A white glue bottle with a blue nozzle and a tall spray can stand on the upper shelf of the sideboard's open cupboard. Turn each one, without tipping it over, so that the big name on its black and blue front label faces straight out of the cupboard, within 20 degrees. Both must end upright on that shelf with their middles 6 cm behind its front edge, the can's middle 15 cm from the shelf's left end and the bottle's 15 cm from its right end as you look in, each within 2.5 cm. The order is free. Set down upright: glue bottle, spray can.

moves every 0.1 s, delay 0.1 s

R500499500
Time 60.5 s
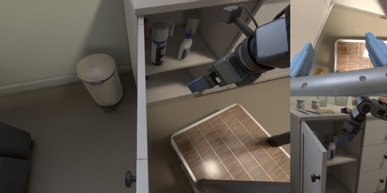C559 R542575310480591537580494560094e643537291

R501501502501501501500
R501503504503501503500
R502509510507503506500
R502515517511506509500
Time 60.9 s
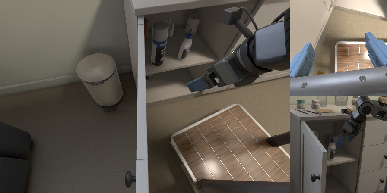C559 R542577311478589539581494559094e644536291

R503522524515508511500
R504527530519508513500
R505530539522507515500
R506531546522505515500
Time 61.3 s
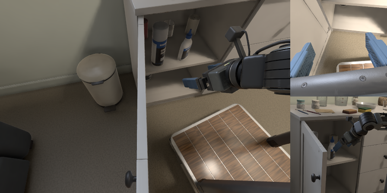C559 R544589325468569565588496547094e651534292

R506530551520500513500
R505528554517495511500
R505526555514491510500
R506523556511489508500
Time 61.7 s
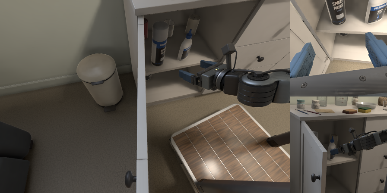C559 R546600345457546577587499549094e652535297

R510518557509487506500
R516513557506487505500
R524508554503489504500
R530503552502490502500
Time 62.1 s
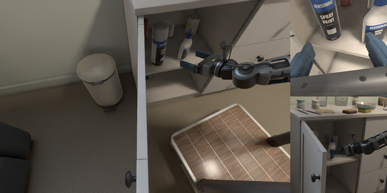C559 R551608369440533572577500564094e655535309

R533498547501492500500
R534495539499494499500
R528494528499496499500
R519495518499498499500
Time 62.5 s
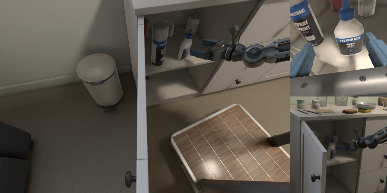C559 R564607387432533565569500572094e666529324

R510496509
R504497502500500500500
hold
hold
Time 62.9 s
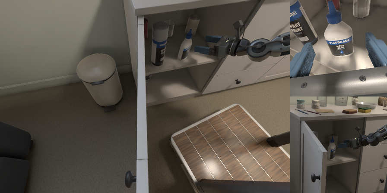C559 R568607391431534564568500573094e669526328

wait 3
R500498499
R500497499
hold
hold
R500499500500500500460
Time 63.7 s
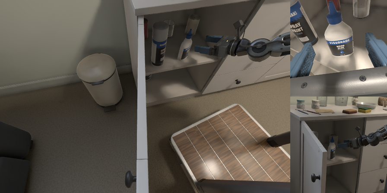C559 R568606391431534564568500573094e670526328

R497498501502500502460
R494497504504500504460
R488495509506500507500
R482493514508500509460
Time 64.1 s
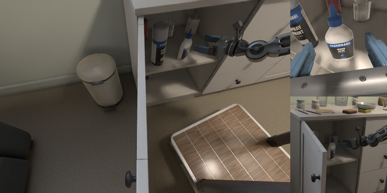C559 R566606392430529565568500573088e668526330

R475494518508500509467
R473495521506500506500
R474496522503500503500
R477497521
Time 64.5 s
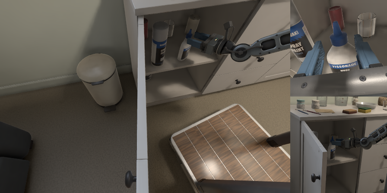C559 R556604401427515567568500573052e659531338

R483498515
R489498510
R495498505
hold
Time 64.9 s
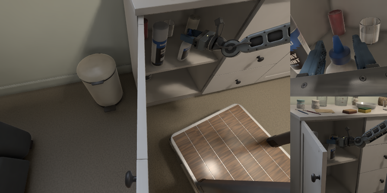C559 R549604407427514567568500573051e652534341

hold
R500499499
R500499499501500500496
hold
R500498499
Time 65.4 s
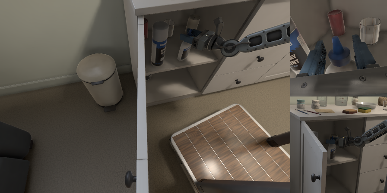C559 R549604407427514567568500573051e652534341

hold
R500498499500500500496
hold
R500498499500500500496
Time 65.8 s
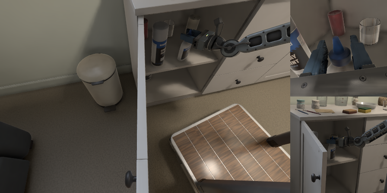C559 R549604407427514567568500573043e652534341

hold
R501499500500500500496
R501499500
R501498500500500500496
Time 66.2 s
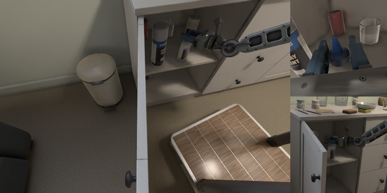C559 R549604407427514567568500573038e652534341

R501494500500501500500
R503490500500503500500
R508489501500510501500
R514493502500516501500
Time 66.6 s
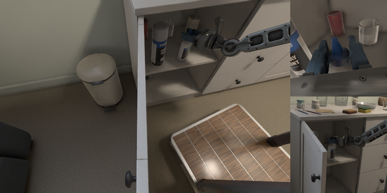C559 R550602407430514570570500571038e653535336

R518495502500520500500
R521497502500522500500
R521497502501522501500
R520498501501522501500
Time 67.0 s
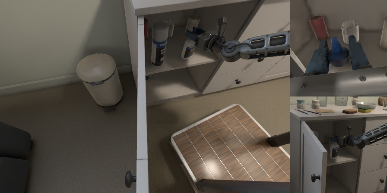C559 R558601408453514587588500547038e648539321

R518501501500520500500
R514503500500516500500
R509506500500509501500
R503507499
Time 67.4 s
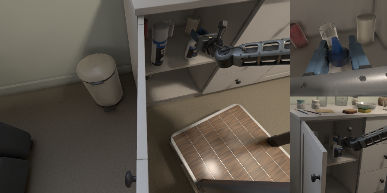C559 R565602409476514596597500525038e642541316

R500504499
R500502499
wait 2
R500501499500500500540
R500500499500500500540
R500500499499500500540
R500500499499499500540
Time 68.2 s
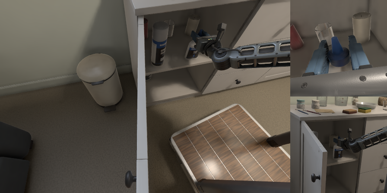C559 R566604409479513597598500521038e640542316

R500500499500499500540
R501498498500500500540
R502497492500500500539
R504497483
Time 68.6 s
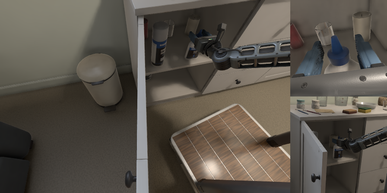C559 R566604408478514597598500522064e641542316

R507497469
R508498456500499500500
R499500452498492500500
R485502455496485499500e522490505
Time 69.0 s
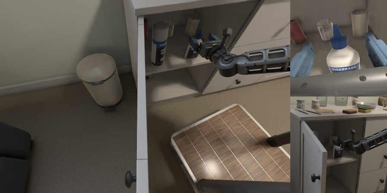C559 R568604396478514596597500523094e646539313

R470503464495478498500
R460503474494473497500
R455502484494470496500
R455501490494470495500
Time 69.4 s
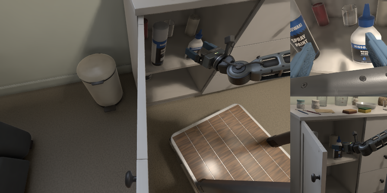C559 R557605381451522585587500550094e654536317

R458501497495473495500
R464501503496477496500
R474500506497484497500
R484499505498490498500
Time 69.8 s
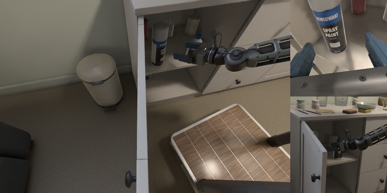C559 R540606379425532559562500579094e654535328

R493498502
hold
hold
R500499500
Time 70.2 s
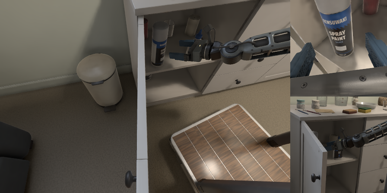C559 R535606380421534551554500584094e653536331

R499499500
R496500502500500499500
R491502506499500498500
R482506512498500498500
R473509517498500497500
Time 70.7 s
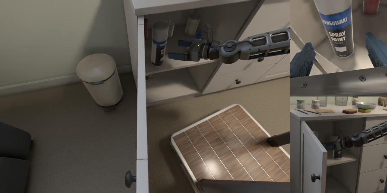C559 R532608382422536551554500584094e648538329

R469510520498500497500
R468509521499500497500e461513500
R470508520499500498500e464510505
R473506516e467508504
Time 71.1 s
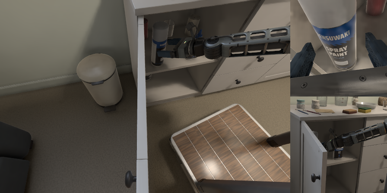C559 R521612390423540550554500584094e636543328

R480504512
R487502508
R494500504
hold
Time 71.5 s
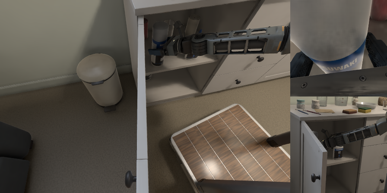C559 R512614396423541550554500584094e624545328

hold
hold
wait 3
R501498501
hold
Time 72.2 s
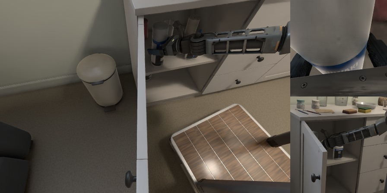C559 R511614396423541550554500584094e624545329

hold
hold
R500499499500500500494
hold
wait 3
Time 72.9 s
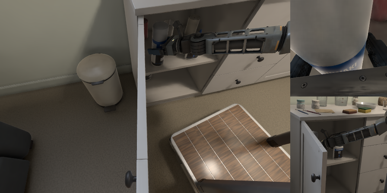C559 R511614397423541550554500584088e624545329

R501498499500500500494
hold
R501498500500500500494
R500498500
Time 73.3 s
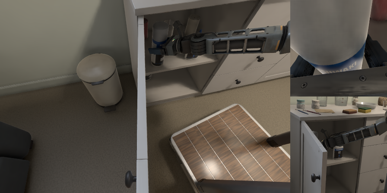C559 R511614396423541550554500584078e624545329

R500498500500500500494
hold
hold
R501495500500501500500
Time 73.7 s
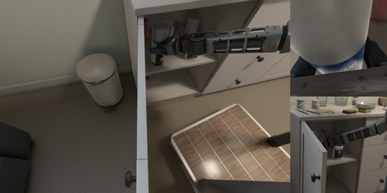C559 R511614396423541550554500584077e624545330

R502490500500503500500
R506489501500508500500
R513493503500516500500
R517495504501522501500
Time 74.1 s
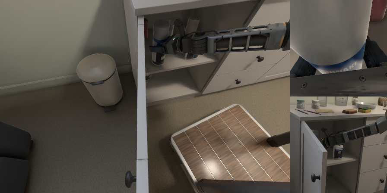C559 R514612397430541559564500577076e627544331

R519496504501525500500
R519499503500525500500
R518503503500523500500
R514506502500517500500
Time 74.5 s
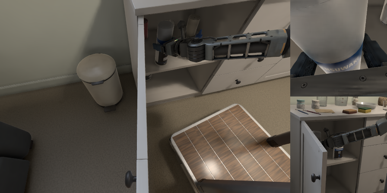C559 R521612399451541577585500553079e625545327

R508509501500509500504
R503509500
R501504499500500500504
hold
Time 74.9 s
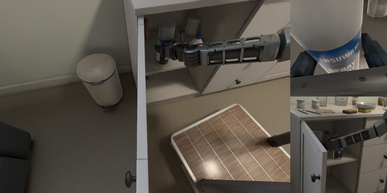C559 R524615399461541583590500543081e620546325

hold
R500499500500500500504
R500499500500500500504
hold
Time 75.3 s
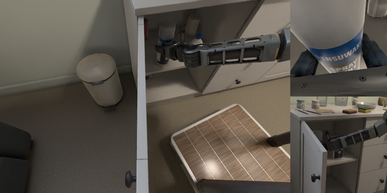C559 R524615399461541583590500543076e620546325

hold
R500500500500500500518
R500501500
hold
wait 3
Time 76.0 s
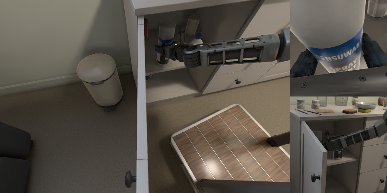C559 R524616399461541582590500543087e620546325

R499497502
R498495505
R497494506
R498493505
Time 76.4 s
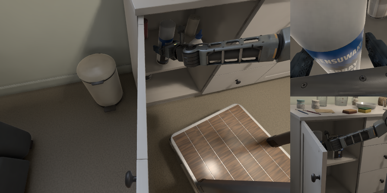C559 R523616400461541582590500543094e619546325

R499495503
hold
hold
hold
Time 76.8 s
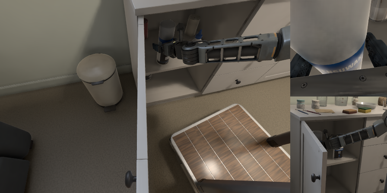C559 R522614402461541582590500543094e618546325

R500498500500500500494
hold
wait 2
R501499499500500500494
hold
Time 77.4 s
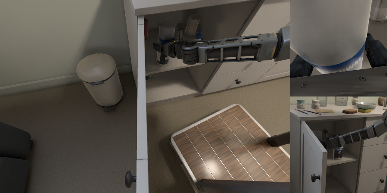C559 R522614402461541582590500543083e618546325

R500499499500500500494
R500498500
R500498500500500500494
hold
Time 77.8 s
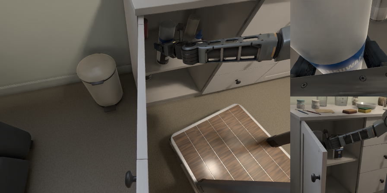C559 R522614402461541582590500543077e618546325

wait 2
R500496499501501500500
R501491499500502500500
R502489498500506500500
R505492498500512500500
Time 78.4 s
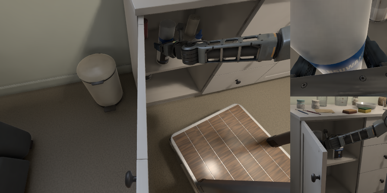C559 R522613402462541583591500542077e618546325

R505494496501517500500
R507496496500520500500
R506499496500519500500
R506503496500517500500
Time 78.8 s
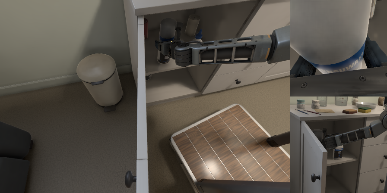C559 R525611400481541589598500521077e612547323

R504505497500512500500
R502507498
R501506499
hold
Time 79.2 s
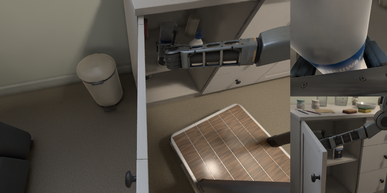C559 R526614399497541591600500503077e603547322

R501501499500500500500
hold
hold
R501501500500500500518
R501500500
R501499500
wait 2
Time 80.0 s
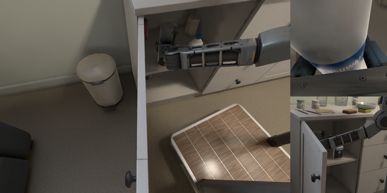C559 R526614399497541591600500503077e603547322

R501499499
R501497494
R501495487
R501492476
